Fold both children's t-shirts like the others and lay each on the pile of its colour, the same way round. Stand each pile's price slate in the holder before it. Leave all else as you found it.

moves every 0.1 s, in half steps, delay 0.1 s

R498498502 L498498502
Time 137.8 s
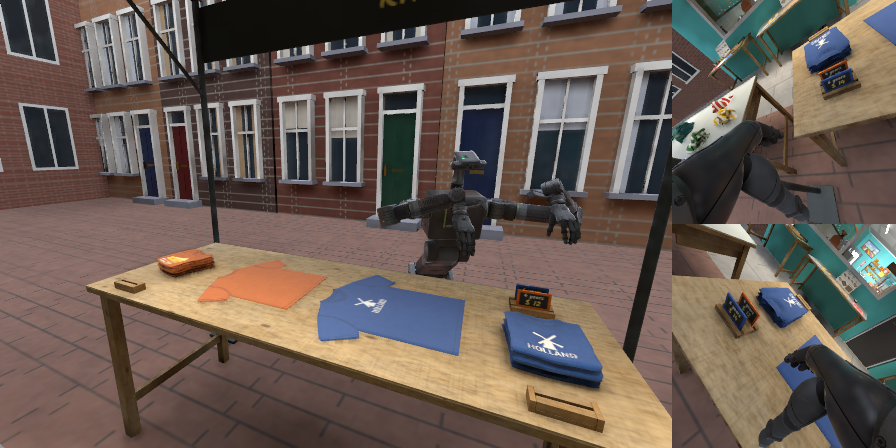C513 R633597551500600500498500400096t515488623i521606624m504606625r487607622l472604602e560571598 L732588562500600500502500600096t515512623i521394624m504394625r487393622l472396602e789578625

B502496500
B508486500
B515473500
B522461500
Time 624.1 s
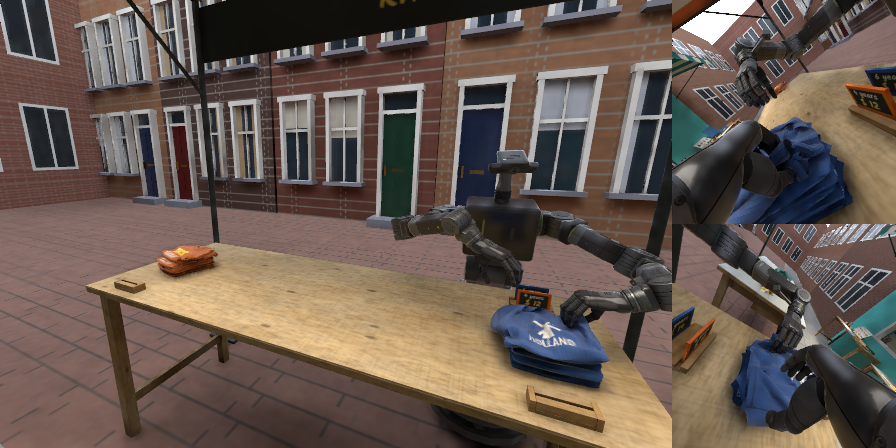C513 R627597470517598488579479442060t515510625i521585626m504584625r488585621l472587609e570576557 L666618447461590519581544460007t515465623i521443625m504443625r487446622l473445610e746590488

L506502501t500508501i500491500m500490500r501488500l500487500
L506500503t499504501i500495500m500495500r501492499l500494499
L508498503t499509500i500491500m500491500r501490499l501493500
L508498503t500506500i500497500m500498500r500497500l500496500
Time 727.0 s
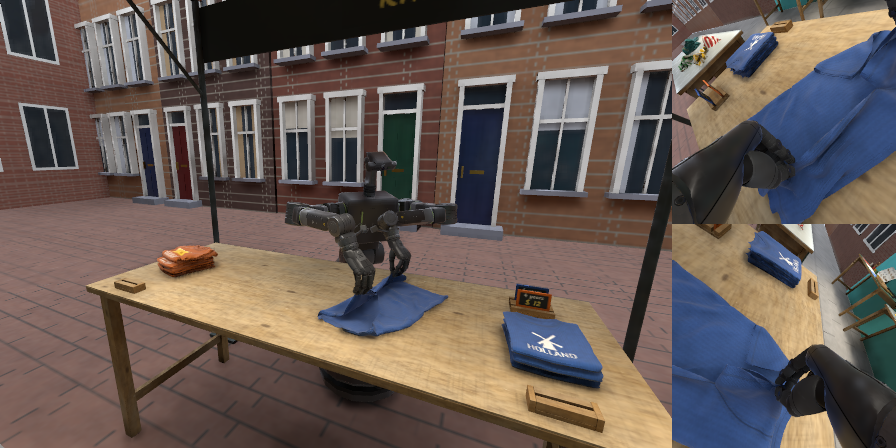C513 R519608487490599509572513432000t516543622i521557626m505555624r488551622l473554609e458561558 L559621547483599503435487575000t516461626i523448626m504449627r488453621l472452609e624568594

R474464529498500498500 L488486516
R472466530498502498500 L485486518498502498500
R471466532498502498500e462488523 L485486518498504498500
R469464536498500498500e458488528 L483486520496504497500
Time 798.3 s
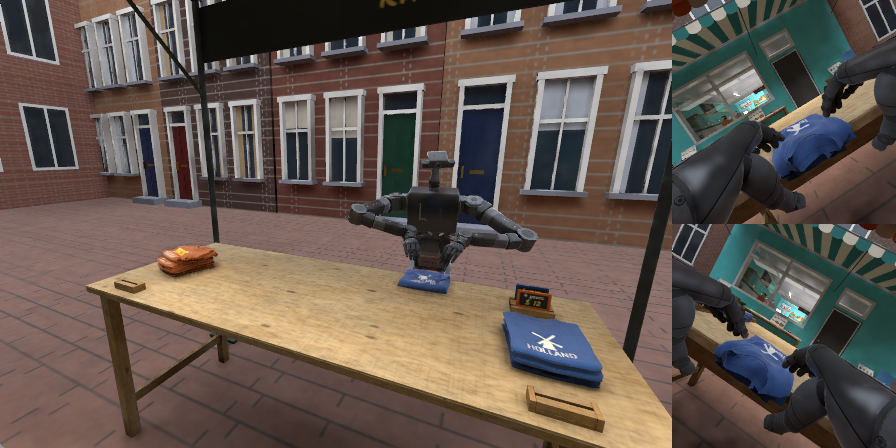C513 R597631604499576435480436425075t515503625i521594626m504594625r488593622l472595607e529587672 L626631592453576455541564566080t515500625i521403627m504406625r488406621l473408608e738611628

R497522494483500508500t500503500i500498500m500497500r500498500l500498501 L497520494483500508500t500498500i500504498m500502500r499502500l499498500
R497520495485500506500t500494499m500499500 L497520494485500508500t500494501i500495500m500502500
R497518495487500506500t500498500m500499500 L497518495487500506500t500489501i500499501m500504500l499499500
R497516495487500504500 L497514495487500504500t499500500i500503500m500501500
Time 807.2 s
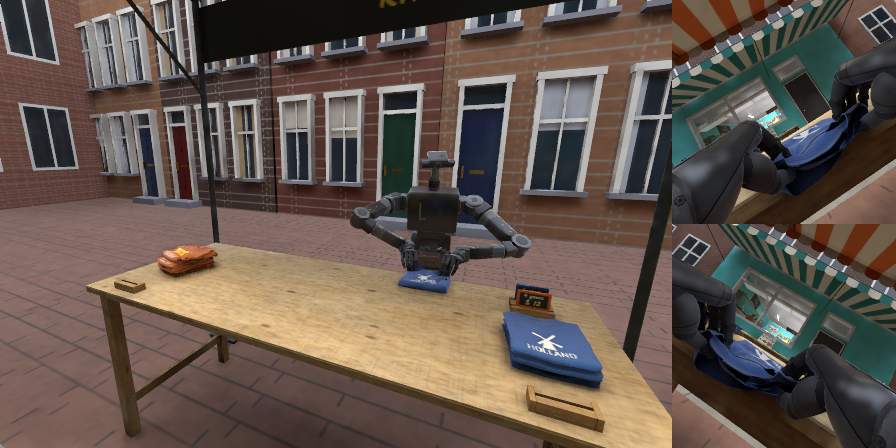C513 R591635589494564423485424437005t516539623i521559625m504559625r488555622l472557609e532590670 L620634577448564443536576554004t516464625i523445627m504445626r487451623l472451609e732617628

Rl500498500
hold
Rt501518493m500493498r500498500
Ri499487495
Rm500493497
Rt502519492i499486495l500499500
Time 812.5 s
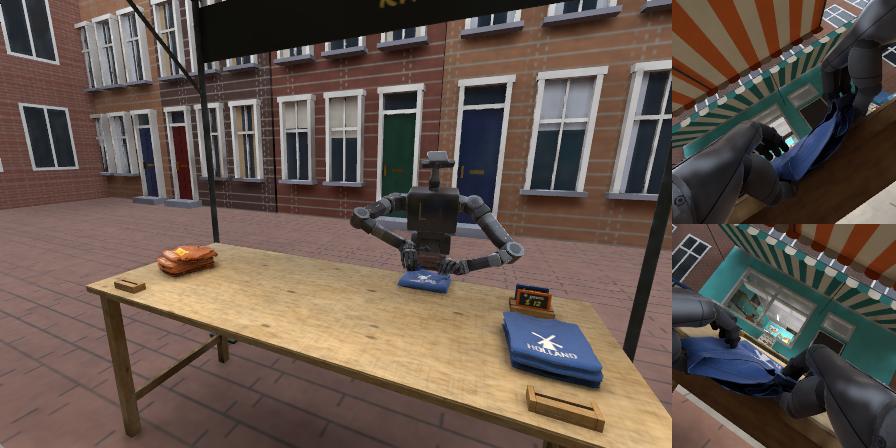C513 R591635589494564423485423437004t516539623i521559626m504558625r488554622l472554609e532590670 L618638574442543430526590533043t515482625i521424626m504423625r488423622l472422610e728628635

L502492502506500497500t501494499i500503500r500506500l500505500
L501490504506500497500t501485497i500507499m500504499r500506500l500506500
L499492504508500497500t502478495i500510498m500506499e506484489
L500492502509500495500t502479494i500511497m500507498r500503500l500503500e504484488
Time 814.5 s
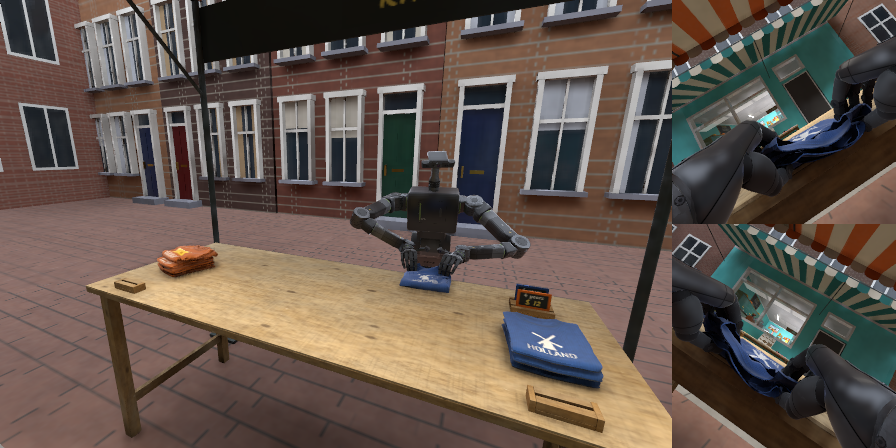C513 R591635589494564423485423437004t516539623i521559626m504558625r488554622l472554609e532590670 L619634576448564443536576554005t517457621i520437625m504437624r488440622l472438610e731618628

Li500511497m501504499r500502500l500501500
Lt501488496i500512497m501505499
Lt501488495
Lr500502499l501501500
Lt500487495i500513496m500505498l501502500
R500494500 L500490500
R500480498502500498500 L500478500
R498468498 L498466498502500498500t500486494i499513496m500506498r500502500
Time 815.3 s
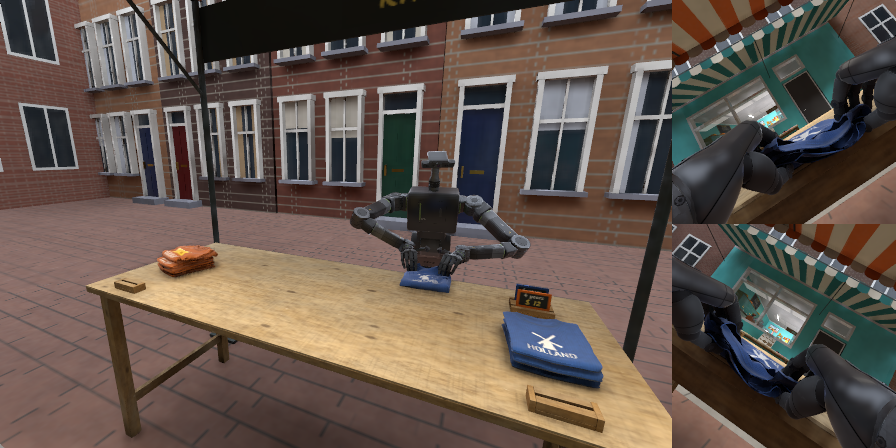C513 R591634589494565424485424437004t516539623i521559626m504558625r488553622l472554609e531589670 L619633575448564443536576554005t517457622i521437626m504438625r487442621l473441610e731617628

R498458498 L499460496
R497454495502500498500r500499500e492468501 L497456495e499470480
R497450492e492464501 L497454494502500500500i499514495
R495448489e494464501 L495450491l500501500
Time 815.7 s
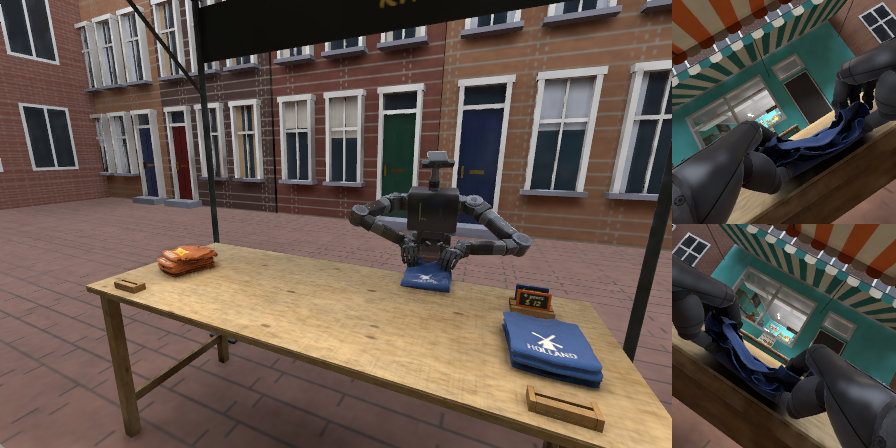C513 R590625587495566425484425436004t516540623i521559626m504558625r488553622l472554609e530583671 L618625574449566445536575555004t517457622i521437626m504439625r487443622l473441610e731612624

R493448489502500498500e495468503 L496448487502500498500
R494446487e493464505 L494446487
R490444482502500498500e493462505 L492444483502500498500
R489444478e495464503 L489444478
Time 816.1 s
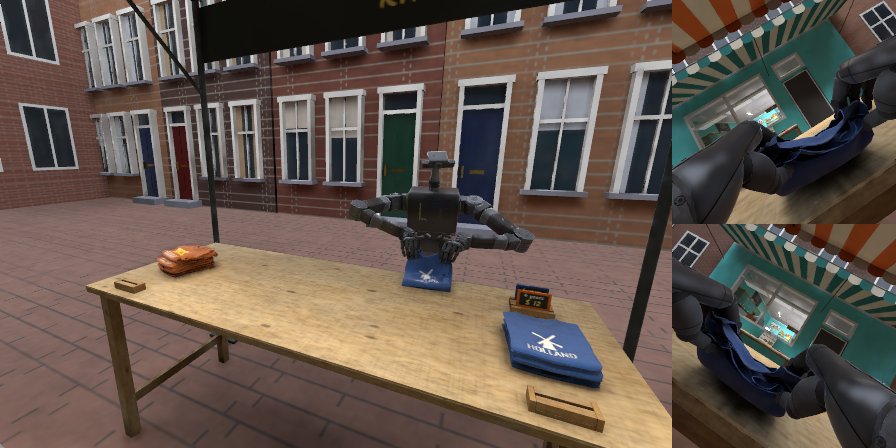C513 R589615584496567426484426434004t516540623i521559626m504558625r488553622l472554609e528576672 L617615571449567446537574557004t517457622i520437626m504439625r487443622l473442610e730605620

R487444474502500500500e497464504 L488442472502500500500
R488444470502500500500e500466502 L486444470
R484440468502500498500e502464502 L484440468502500498500
R484444468e502466502 L484444468
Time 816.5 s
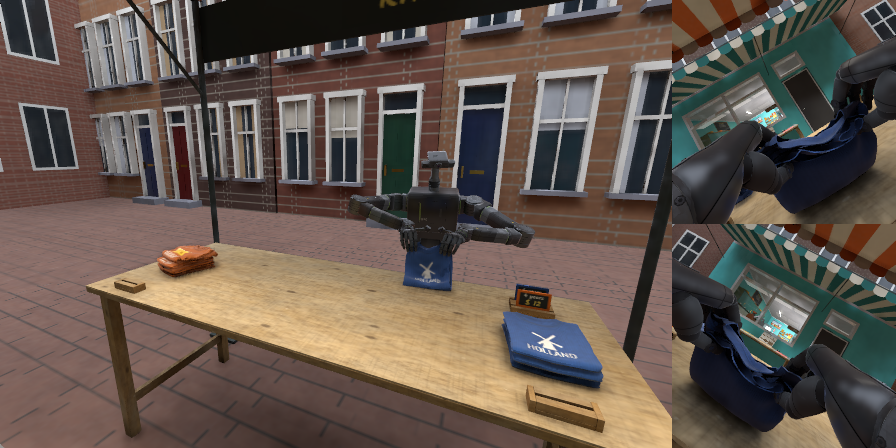C513 R586605579496568427484427433004t516540623i521559626m504558625r488553622l472554609e528569672 L615605566449568447537573557004t517457622i520437626m504439625r487443622l473442610e726598615

R483440465502500498500e504464503 L485440466502500498500
R485446466e506468499 L485446466
R483446463e508470497 L483446463502500500500
R483448461502500498500 L483450461502500500500
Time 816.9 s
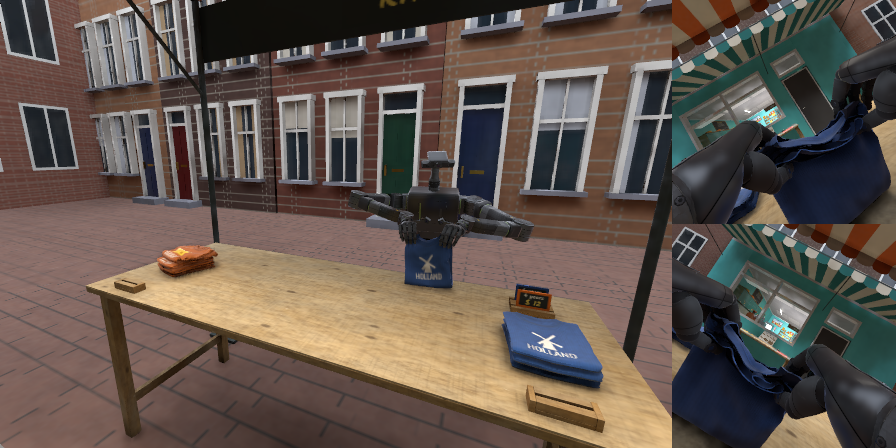C513 R583594571497569428483429432004t516540623i521559626m504558625r488553622l472554609e529562673 L611594558450569448538571559004t517457622i520437626m504439625r487443622l473442610e721589612

R481446459 L481446459502500500500
R481450461502500498500 L483448461502500498500
R483450463 L483448465
R484448468502500500500e515470494 L486448468502500500500
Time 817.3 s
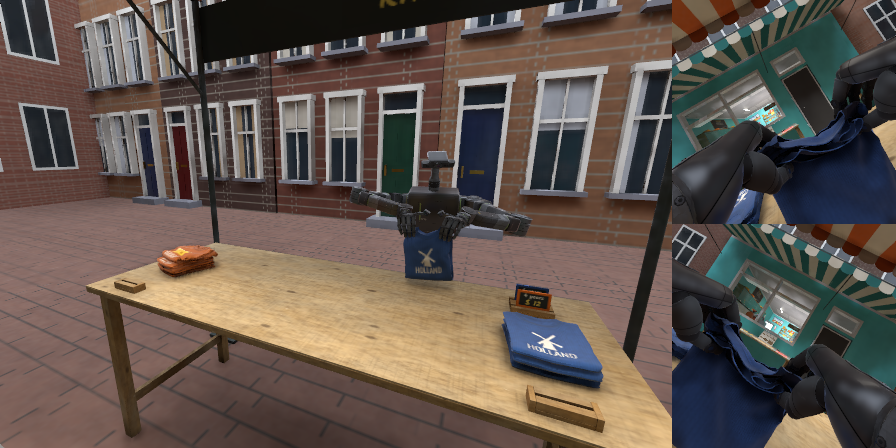C513 R579583562498571429482430431004t516540623i521559626m504558625r488553622l472554609e531557671 L607583548451571449539570560004t517457622i520437626m504439625r487443622l473442610e715581609

R488446472502500500500e517466494 L488448472502500500500
R489446476502500498500e517468494 L489446474
R491450479e515472494 L491448479500500498500
R489450480 L491450481502500498500
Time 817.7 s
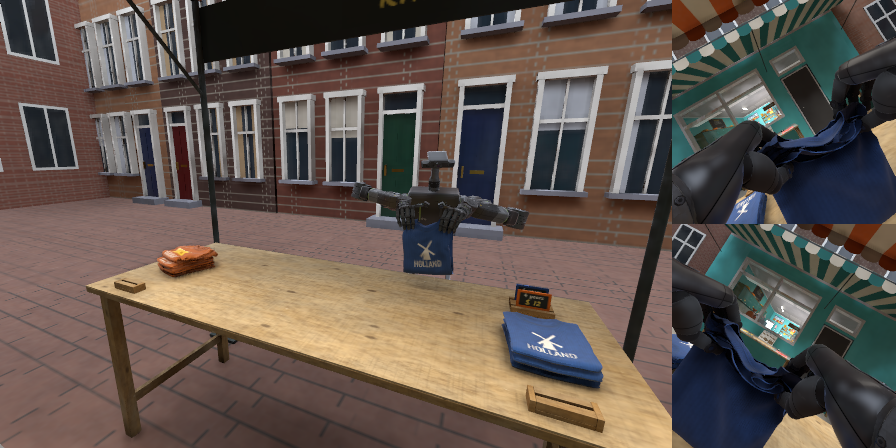C513 R577573556498572431482431430004t516540623i521559626m504558625r488553622l472554609e535550671 L605573542451572451539569561004t517457622i520437626m504439625r487443622l473442610e711573608

R490452482502500500500 L490450482
R494452485 L494452485502500500500
R494454487502500498500 L495454489e478464499
R495460491 L497460492
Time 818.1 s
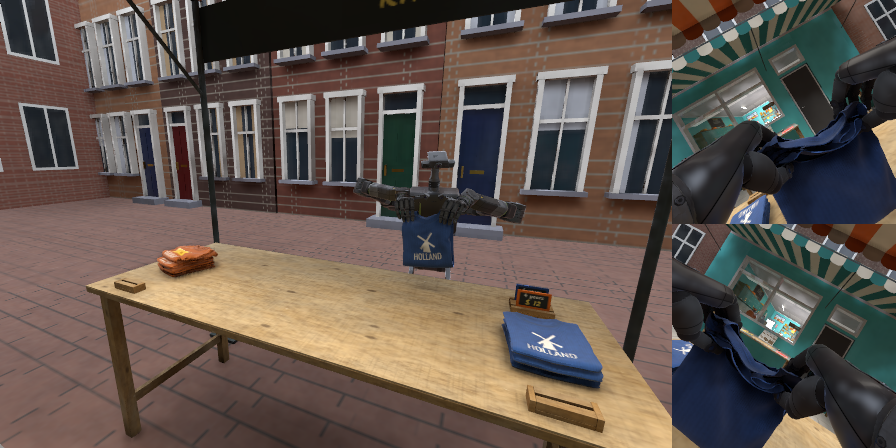C513 R575564552499573432482433428004t516540623i521559626m504558625r488553622l472554609e538545670 L603564539451573452540568562005t517457622i520437626m504439625r487443622l473442610e707566608

R495464493 L495462491500498498500
R499472496 L497472495
L498484500500500500500
R500494502
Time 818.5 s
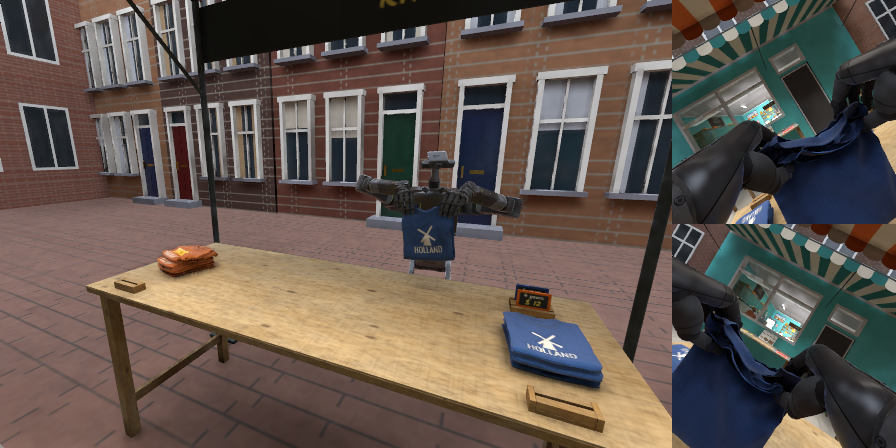C513 R574559551499573432481433428004t516540623i521559626m504558625r488553622l472554609e539543670 L602558537452574452540567563005t517457622i520437626m504439625r487443622l473442610e704562608

L502498502
hold
hold
hold
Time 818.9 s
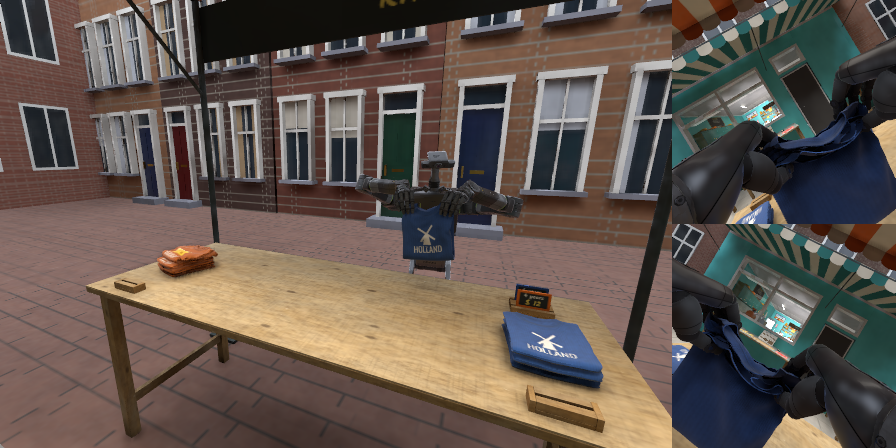C513 R574559551499573432481433428004t516540623i521559626m504558625r488553622l472554609e539543670 L602558537452573452540567563005t517457622i520437626m504439625r487443622l473442610e704563608

hold
hold
hold
hold
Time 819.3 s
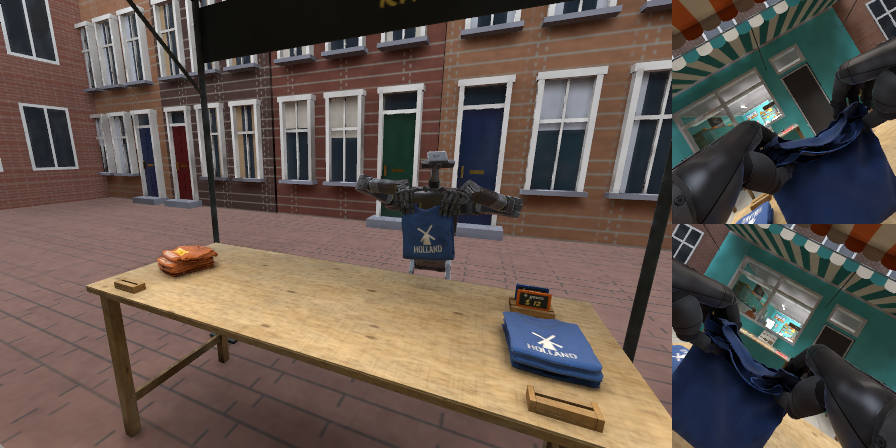C513 R574559551499573432481433428004t516540623i521559626m504558625r488553622l472554609e539543670 L602558537452573452540567563005t517457622i520437626m504439625r487443622l473442610e704563608

hold
B501501500
B505504500
B511509500
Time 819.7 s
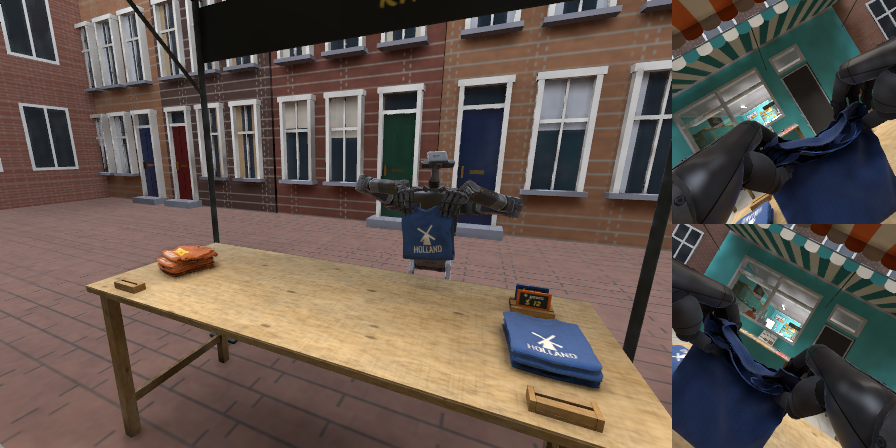C513 R574559550499573432481433428004t516540623i521559626m504558625r488553622l472554609e539543669 L603558537452573452540567563005t517457622i520437626m504439625r487443622l473442610e705563607

B518514500
B525520500
B532525500
B537530499
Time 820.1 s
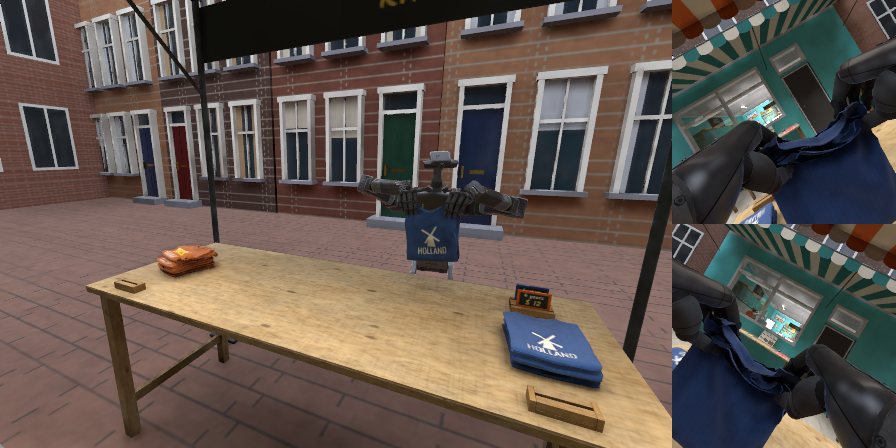C513 R577559540499573432481433428004t516540623i521559626m504558625r488553622l472554609e544543657 L606558527452573452540567563005t517457622i520437626m504439625r487443622l473442610e708563595

B542534499
B546537499
B549540500
B552542500
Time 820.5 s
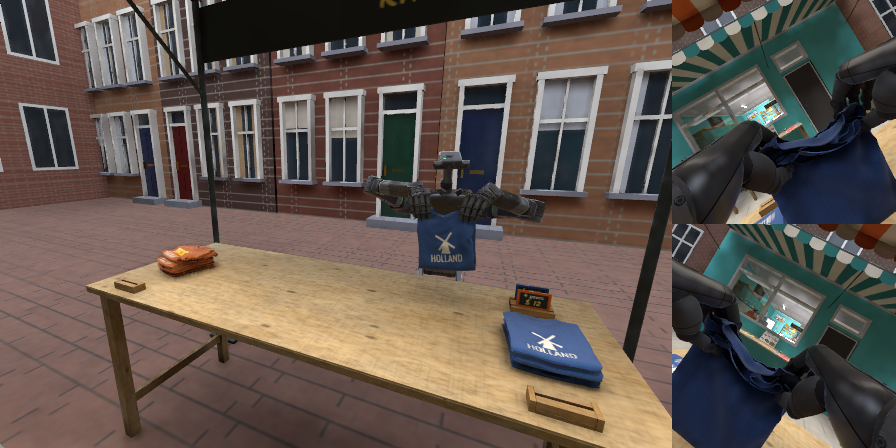C513 R586559515499573432481433428004t516540623i521559626m504558625r488553622l472554609e552543635 L615558502452573452540567563005t517457622i520437626m504439625r487443622l473442610e717563572

B555545499
B556545499
B557545499
B556545500
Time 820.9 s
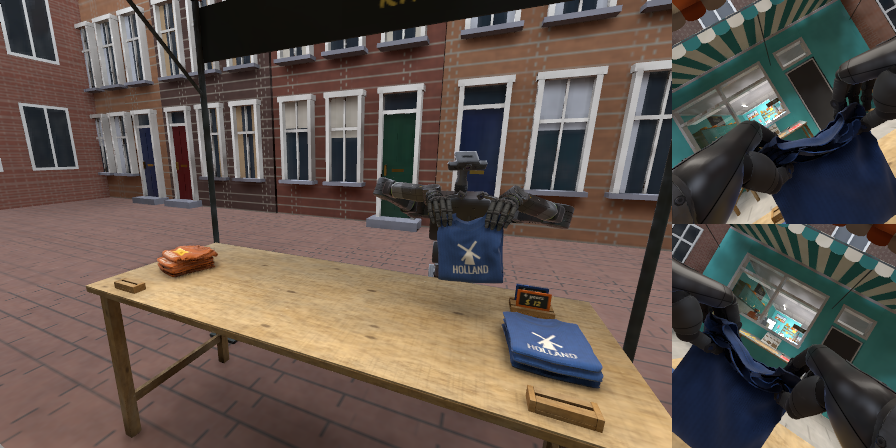C513 R595559490499573432481433428004t516540623i521559626m504558625r488553622l472554609e562543606 L623558477451573452540567562005t517457622i520437626m504439625r487443622l473442610e727563544

B554544500
L501494506500500500500 B553543499
B551541499
B546537500
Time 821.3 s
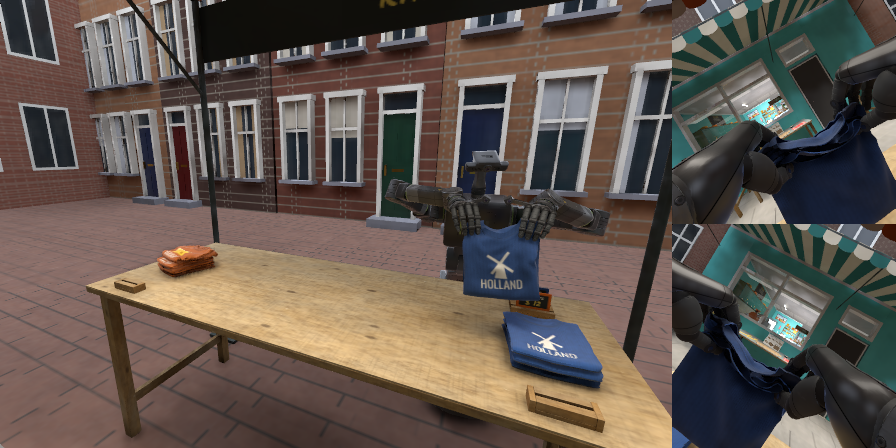C513 R606559460498573432481433428004t516540623i521559626m504558625r488553622l472554609e572543580 L634558446451573453540567563005t517457622i520437626m504439625r487443622l473442610e736562517

B542534500
B537529499
B531525499
B526521500
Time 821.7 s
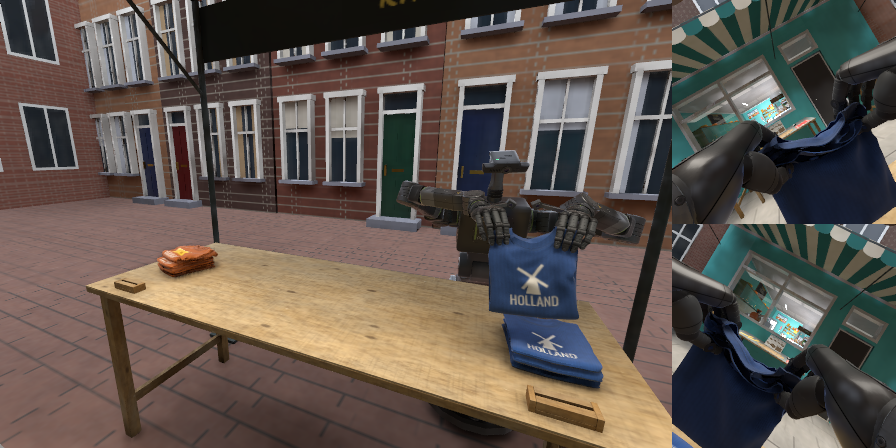C513 R613559440498573432481433428004t516540623i521559626m504558625r488553622l472554609e578542561 L641558427451573453540567563005t517457622i520437626m504439625r487443622l473442610e743562497

B519515500
B512509500
B505504500
hold
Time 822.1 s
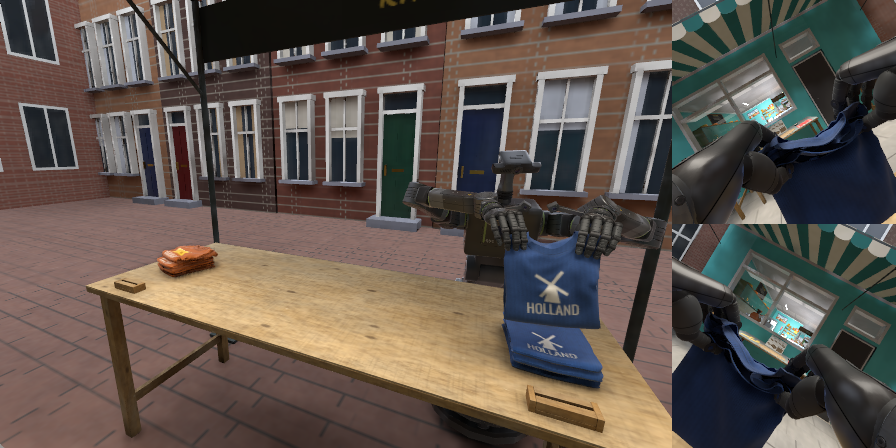C513 R615559433498573432481433428004t516540623i521559626m504558625r488553622l472554609e581543554 L644559420451573453540567563005t517457622i520437626m504439625r487443622l473442610e746562490

hold
hold
hold
hold
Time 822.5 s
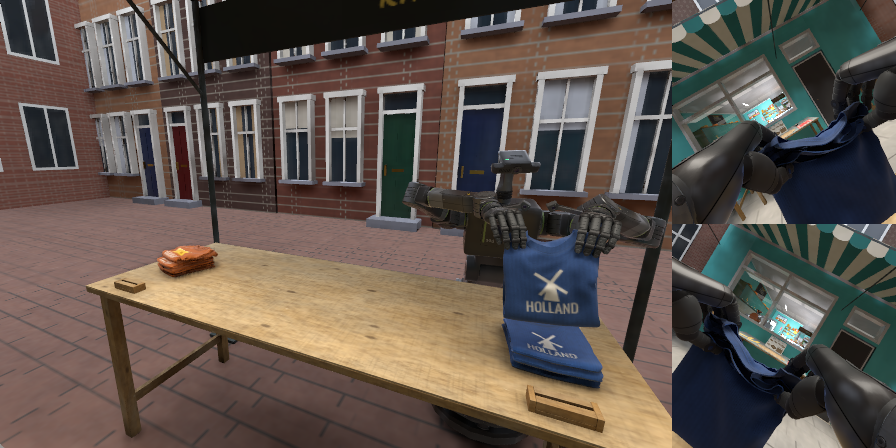C513 R615559434498573432481433428004t516540623i521559626m504558625r488553622l472554609e581543554 L643558420451573453540567562005t517457622i520437626m504439625r487443622l473442610e745563490

hold
hold
L501496504
R500498502
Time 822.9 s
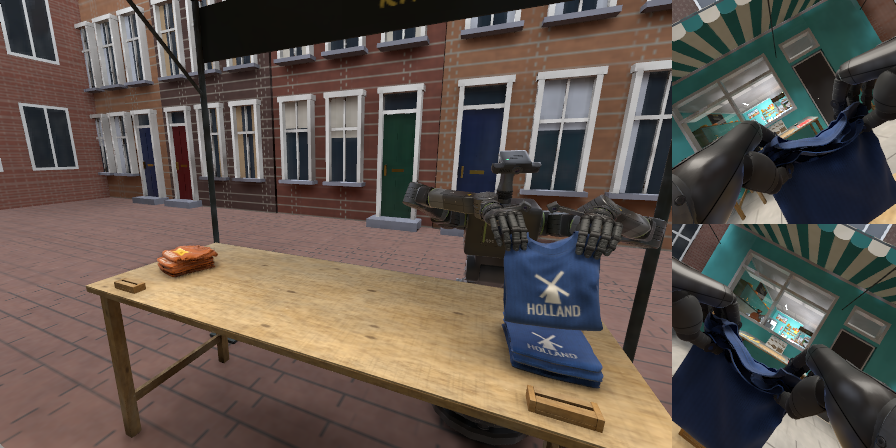C513 R615559434498573432481433428004t516540623i521559626m504558625r488553622l472554609e581543554 L643558420451573453540567563005t517457622i520437626m504439625r487443622l473442610e745563490

hold
hold
L500498502
hold
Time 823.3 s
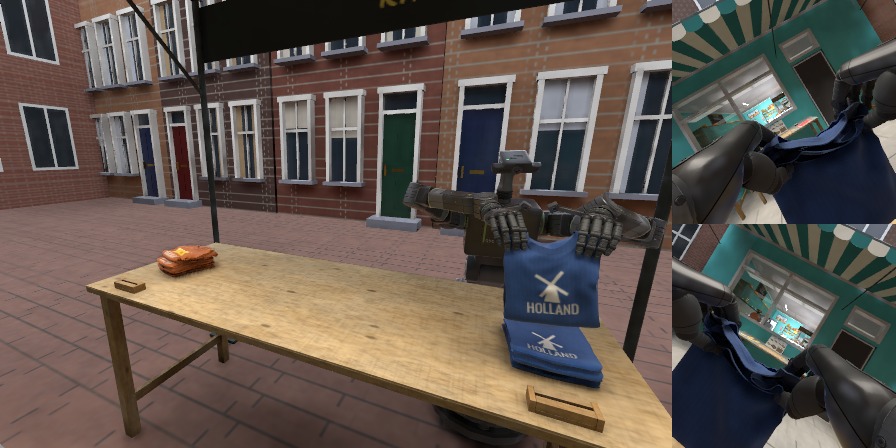C513 R615559434498573432481433428004t516540623i521559626m504558625r488553622l472554609e581543554 L643558420451573453540567563005t517457622i520437626m504439625r487443622l473442610e745563490

hold
hold
hold
hold
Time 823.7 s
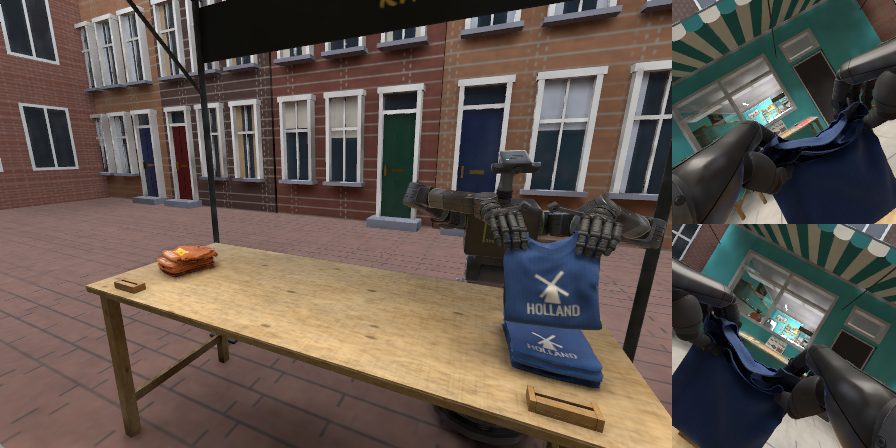C513 R615559434498573432481433428004t516540623i521559626m504558625r488553622l472554609e581543554 L643559420451573453540567563005t517457622i520437626m504439625r487443622l473442610e745563490

hold
hold
R506500499 L506502499
R511502493 L511508493
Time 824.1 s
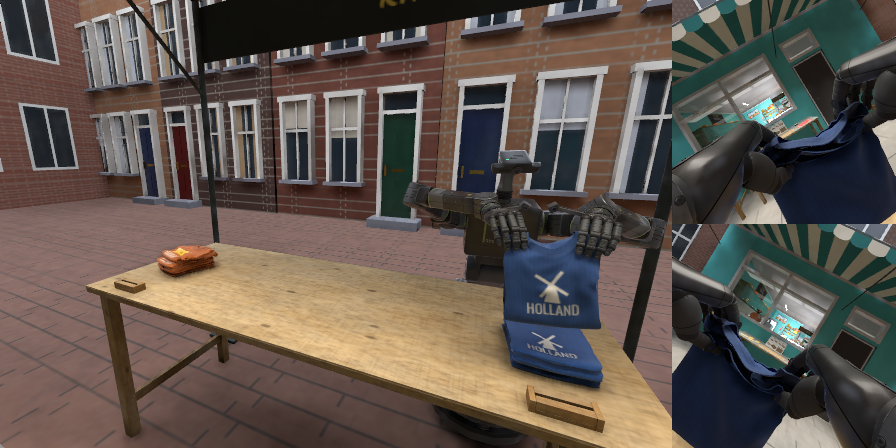C513 R615559434498573432481433428004t516540623i521559626m504558625r488553622l472554609e581543553 L643559420451573453540567562005t517457622i520437626m504439625r487443622l473442610e745563490

R516506488 L516512490
R516506488 L516512488
R516508488502500500500 L516514488
R514508490 L514516490502498500500
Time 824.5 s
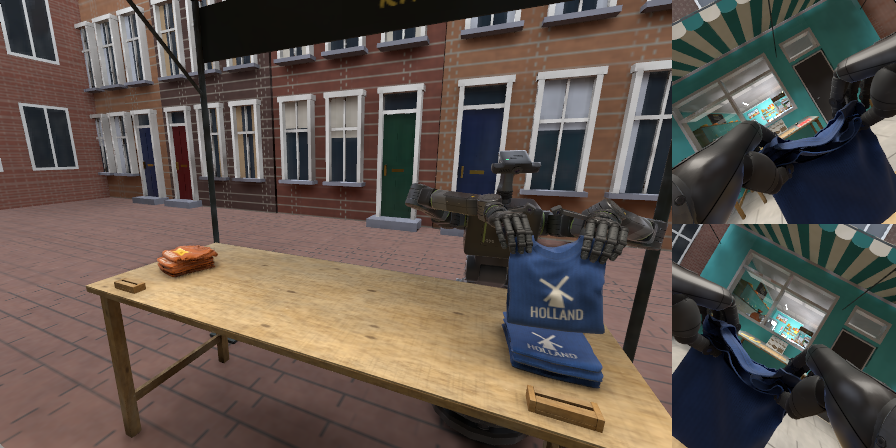C513 R618561431498574432481433428004t516540623i521559626m504558625r488553622l472554609e584544550 L646562417451573453540567562005t517457622i520437626m504439625r487443622l473442610e747565490

R514512490 L513518492
R511514491 L513518492
R511514493 L511520493
R511516495 L509522495500500498500
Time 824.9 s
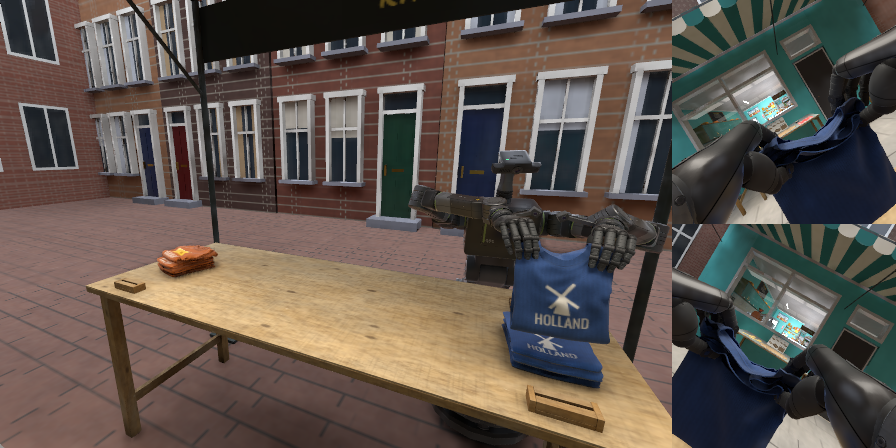C513 R620564428498574433481434428004t516540623i521559626m504558625r488553622l472554609e586546548 L649566415452574453539566564005t517457622i520437626m504439625r487443622l473442610e749567490

R506520497502498498500 L508526499
R504524499 L506526501
R504530501e503514490 L504530501502500500500
R504534501e503512492 L502532500
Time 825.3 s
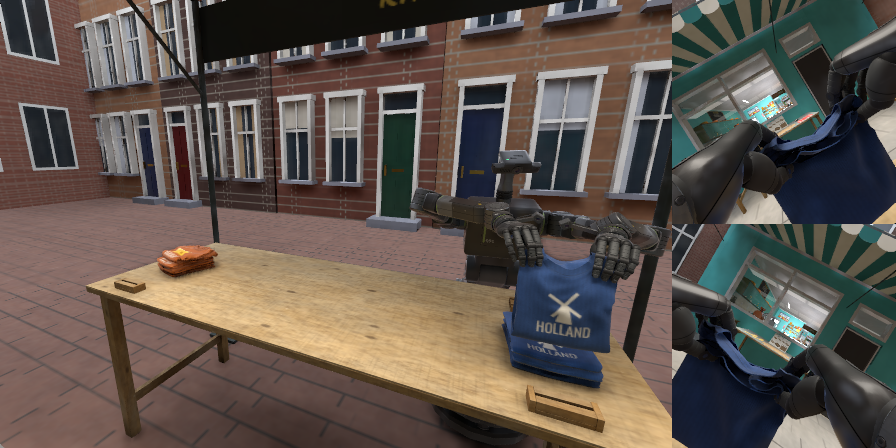C513 R622569427499575433481434427004t516540623i521559626m504558625r488553622l472554609e586548546 L650572414452574453540566564005t517457622i520437626m504439625r487443622l473442610e750571490

R504532501e501516492 L504532501e500514498
R504530503502500500500 L504530503
R505524507 L505524505
R506524513 L507522511
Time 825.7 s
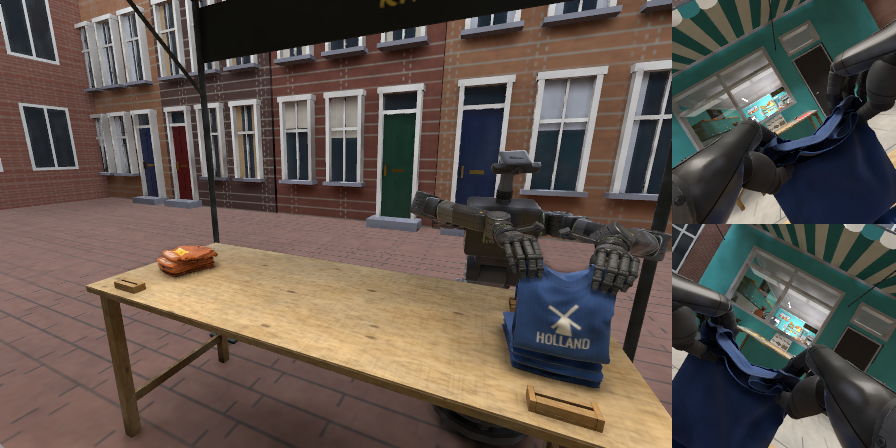C513 R623576427499575434481435426004t516540623i521559626m504558625r488553622l472554609e586551545 L651579414452575454540565564005t517457622i520437626m504439625r487443622l473442610e752574490

R509516521498500500500 L509516519
R514514532 L512512530
R515512540 L515512536
R516512543498500500500e486502510 L515512540498500500500
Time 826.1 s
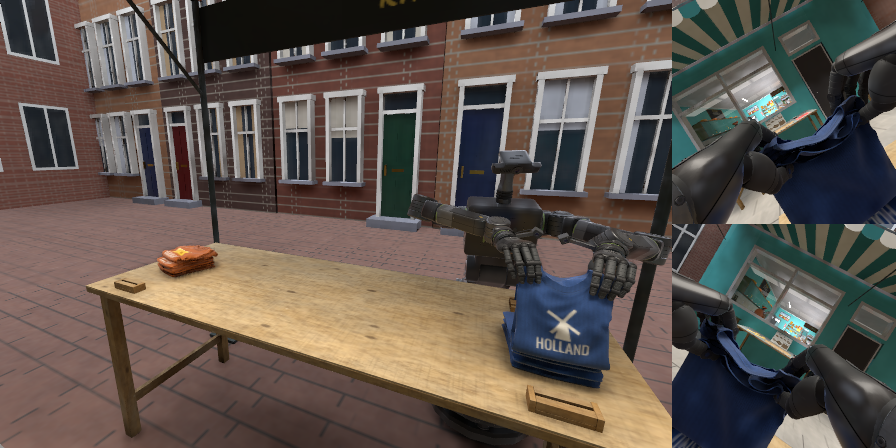C513 R625580433499575433481434427004t516540623i521559626m504558625r488553622l472554609e583554547 L653583419452575454540565564005t517457622i520437626m504439625r487443622l473442610e756577491

R515514540 L513514536
R515516536 L511516534
R513520534500500500500 L514518532500500500500
R513520534 L512518532
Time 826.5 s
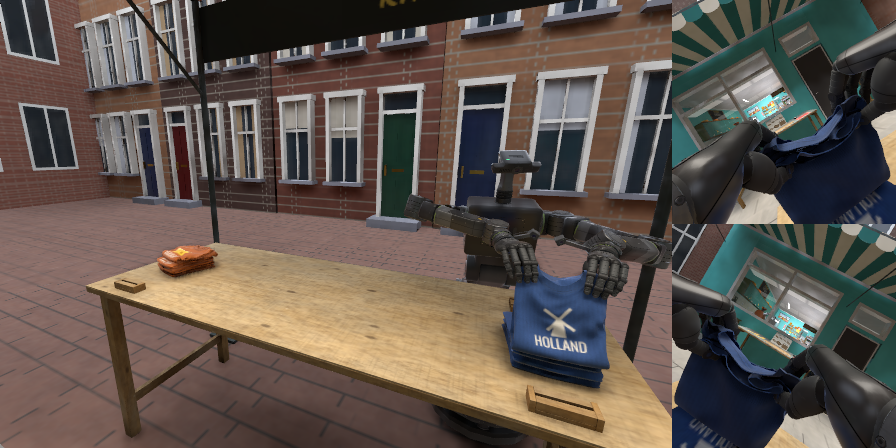C513 R628584440499574433481434428004t516540623i521559626m504558625r488553622l472554609e580555549 L656586426452574453540566564005t517457622i520437626m504439625r487443622l473442610e762581493

R513520534 L512518532498500502500
R513520534500500502500 L512520532
R514522532498500502500e496508501 L514520530e521512509
R514522530 L512518530
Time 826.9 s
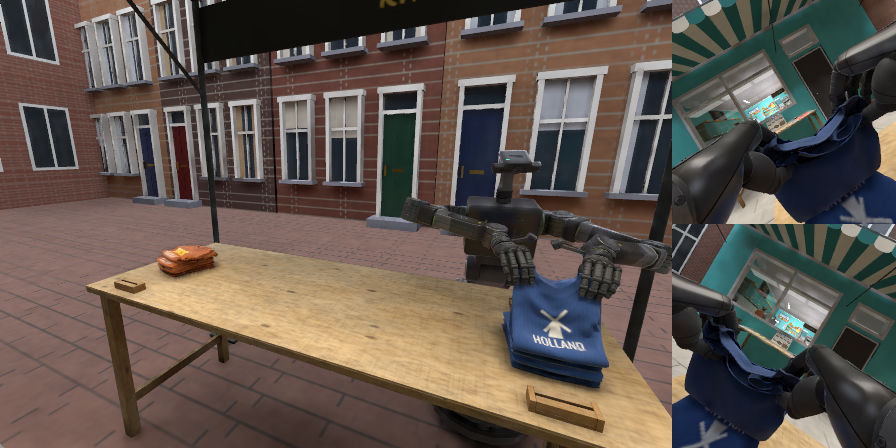C513 R631588447498573432482433428004t516540623i521559626m504558625r488553622l472554609e578557550 L659590432452573452539567563005t517457622i520437626m504439625r487443622l473442610e766585495

R512522530 L512522530
R510524528 L510522528
R510526528 L509522525
R509526525 L509524523
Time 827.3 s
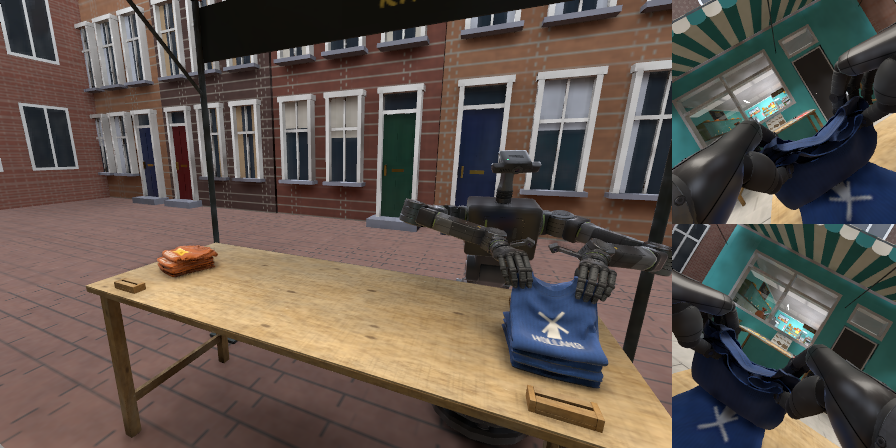C513 R633593451498573432482433428004t516540623i521559626m504558625r488553622l472554609e577560550 L661595437452573452539567563005t517457622i520437626m504439625r487443622l473442610e770589497

R509526523 L509526521
R509528523e498512498 L507524521
R509528523502500500500 L507524521
R509528521 L507526519
